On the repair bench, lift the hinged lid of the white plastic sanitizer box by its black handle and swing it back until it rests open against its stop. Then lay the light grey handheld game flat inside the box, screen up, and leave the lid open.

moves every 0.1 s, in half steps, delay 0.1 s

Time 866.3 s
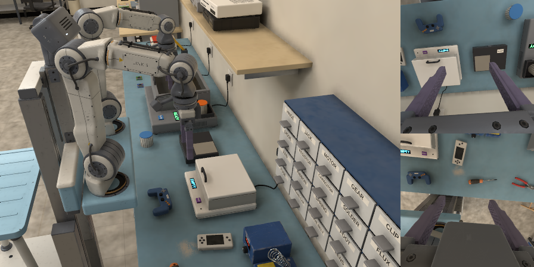C532 R484655473500600500522500402080e412588485 L460663607500600500478500598080e396588573

hold
L505508495498494501500
L513522486497486503500
L523542473495474504500
R500500500 L533558462493464504497
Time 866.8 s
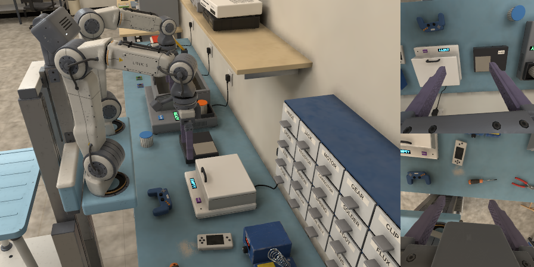C532 R484655473500600500522500402080e412588485 L461666605499600498472501596080e398588574

L538568456491456505500
L541570453489454505493
L541572453490452507500
L542572451490452507492
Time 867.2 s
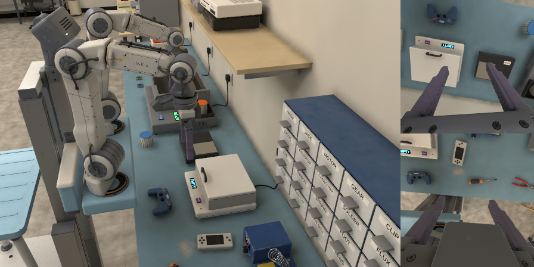C532 R484655473500600500522500402080e412588485 L468678598497600492447505585070e406588578

L542574451490452507500
L542574451491452505492
L541574453491452505500
L541572453491452505493
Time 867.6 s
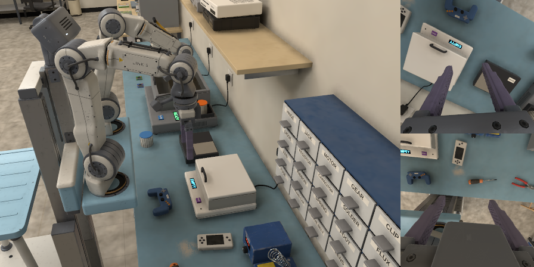C532 R484655473500600500522500402080e412588485 L475691589496599486425506566054e418590580

L541574453489452505500
L541574453489452505492
L539576454489454505500
L539576454489454505493
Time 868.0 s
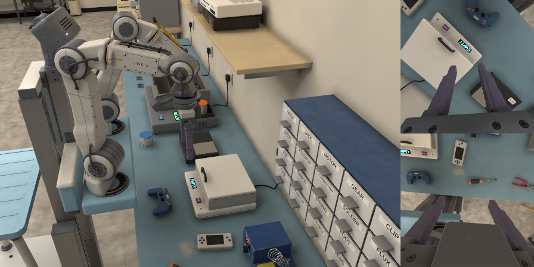C532 R484655473500600500522500402080e412588485 L482703581497598479410506542039e429594582

L537576454489452505500
L537576454491452505500
L534578457491452505500
L534580457491452505500
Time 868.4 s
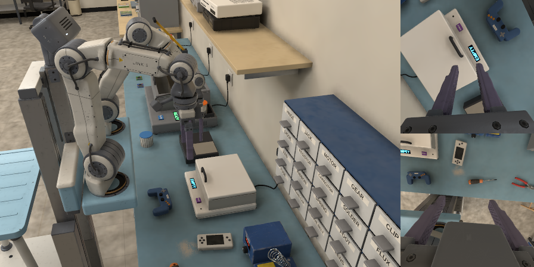C532 R484655473500600500522500402080e412588485 L489717573501596473401505515032e441600582

L530580458489454505500
L527578461489454505497
L522570467491460505497
L514558475493468504500
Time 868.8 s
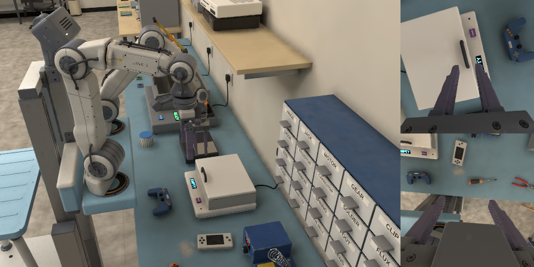C532 R484655473500600500522500402080e412588485 L493730567505595468401501488029e451608582

L508538483497478503500
hold
hold
hold
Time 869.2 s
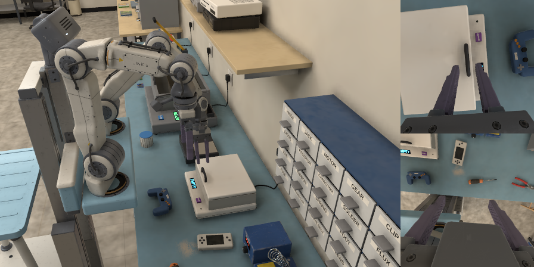C532 R484655473500600500522500402080e412588485 L494735565507594467402500478029e455611581

L500504500
L500518494
L501538487
L503552482
